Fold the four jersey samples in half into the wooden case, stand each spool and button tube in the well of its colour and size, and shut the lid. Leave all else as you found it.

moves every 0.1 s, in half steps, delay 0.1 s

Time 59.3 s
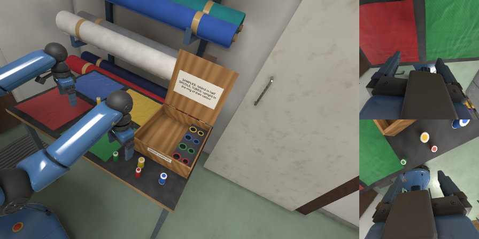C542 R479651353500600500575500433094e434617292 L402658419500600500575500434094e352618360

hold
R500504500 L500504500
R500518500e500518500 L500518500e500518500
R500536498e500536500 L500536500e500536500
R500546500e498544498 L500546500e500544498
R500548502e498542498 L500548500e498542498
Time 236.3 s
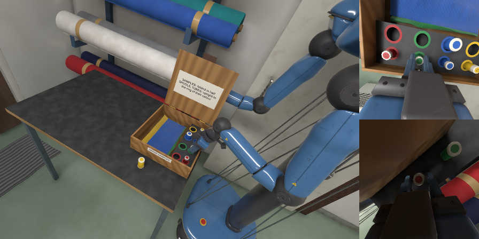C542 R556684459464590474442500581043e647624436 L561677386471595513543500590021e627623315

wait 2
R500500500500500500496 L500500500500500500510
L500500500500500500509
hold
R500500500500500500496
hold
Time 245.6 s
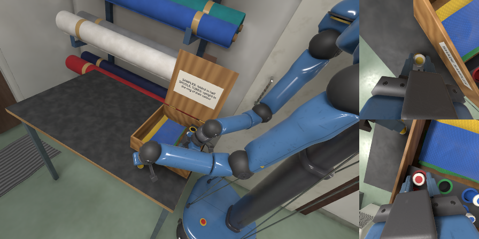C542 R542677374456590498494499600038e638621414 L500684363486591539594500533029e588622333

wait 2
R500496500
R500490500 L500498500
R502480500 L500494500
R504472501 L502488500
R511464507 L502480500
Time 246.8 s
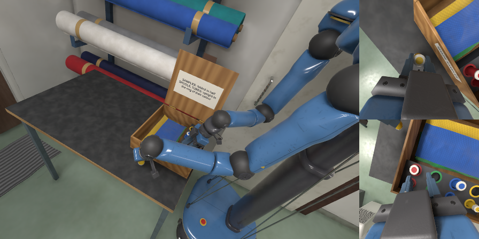C542 R549665379456590498493500600038e645623418 L500675363486591539594500534029e589622333

R578490555500500498500 L511448511500496500500
R580496558 L514448514500494500500
R582500558 L521456522500494500500
R582502558 L530466530500494500500
R582500558500498500500 L541478539502494500500
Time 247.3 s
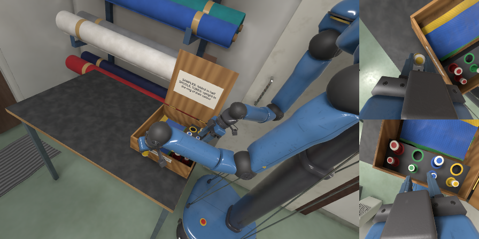C542 R571662394456590497493500600041e667625430 L504661367484591538592500538029e592623334

R582500558500498500503 L553488550502492500500
R578502561500498500500 L560494557500492500500
R577504563500496500500 L562496559500492500500
R569506566502490500500 L560496559502492500500
R557510569502486500500 L560498559502492498500
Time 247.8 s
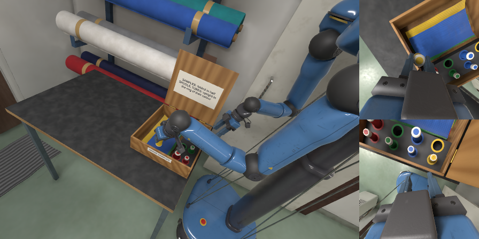C542 R594663411456590495491500600044e695619438 L519658381481591536589501545029e603625335

R543512565500482500500 L553500552500494498500
R530514559500480500500 L546498545500494500500
R517516558502478500500 L544500543502494500500
R504518560502476500500 L548502546502494500500
R482522561500474500500 L553502550500494500500
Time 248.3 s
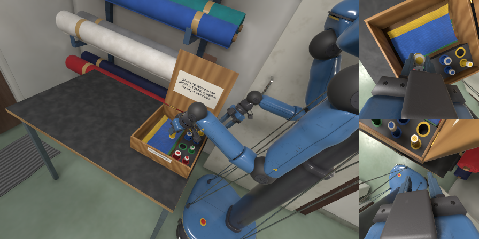C542 R605666428458590488473500596044e707613417 L534658395479591535586500551029e611625333

R457526556500472500500 L553502552500496500500
R438526548502474500500 L551504552500496498500
R427524542502476500500 L551504552500494498500
R422522538502478500500 L553502552502494500500
R422518538500482500500 L553502550502494500500
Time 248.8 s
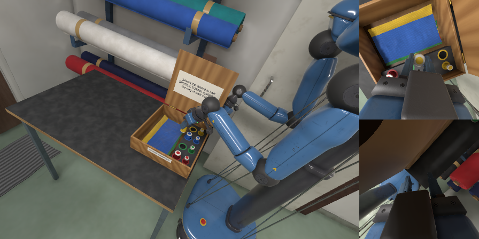C542 R592673442462590478450500587044e684622415 L548658409477591534583500556029e614625332

R422512536500488500500 L552504548500496500500
R420506534502492500500 L548506546500496500500
R419502532502494500500 L542510541500496500500
R422500534500496500500 L532514530
R423500532 L523522521502498498500
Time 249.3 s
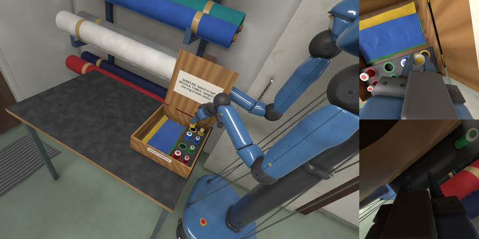C542 R570676452465590474440500580044e660625429 L562660422475591532580501560029e613625334

R425500530500498500500 L512528513
R429498529 L507530507
R433496529500496500500 L504526503500500500500
R439496526 L502522502
R444496523502498502500 L502516502
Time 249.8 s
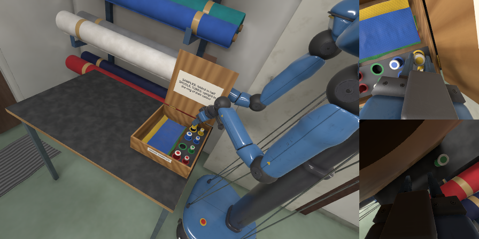C542 R549676461466590472438501578044e640622440 L566667425475591533579500561029e613625334

R452498520502498502500 L502508502
R460500517500498500500
R466500514
R471500512
R479500509
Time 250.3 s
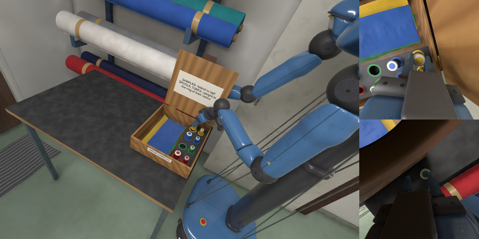C542 R536676467466590472436500577044e627616446 L566670426475591533579500561029e613625334

R487500508
R493500505
hold
hold
R502504500 L500500500
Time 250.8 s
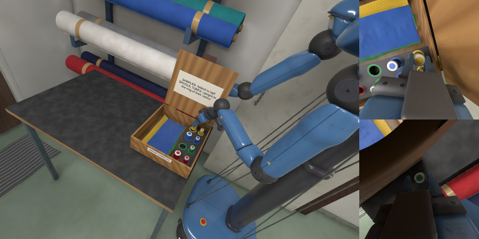C542 R533676469466590472436500577044e623614448 L566670426475591533579500561029e613625334

R500510500 L500502500
R500518500 L500504500
R500522500 L500506500
R502524500 L500508500
R500520500 L500510500
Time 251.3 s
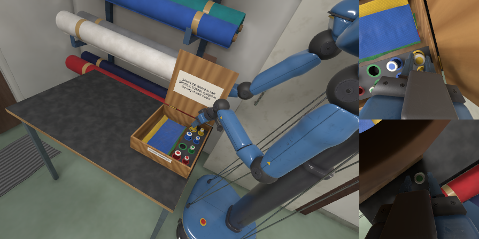C542 R533680468466590472436500577044e622613448 L566671426475591533579500561029e613625334

R500516500 L502508500
R500512500 L502506500
hold
hold
R500500500
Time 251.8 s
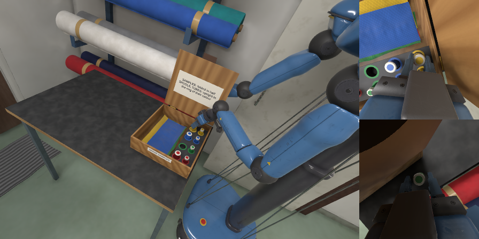C542 R533684469466590472436500577044e622613449 L566673426475591533579500561029e613625334

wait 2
L500502500
L500506500
L500510500
L500514500
L500514500
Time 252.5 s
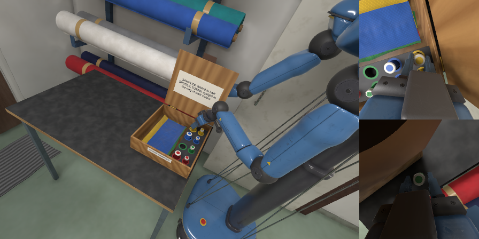C542 R533684469466590472436500577044e622613449 L566674426475591533579500561029e613625334

L500512500
L500508500
hold
hold
hold
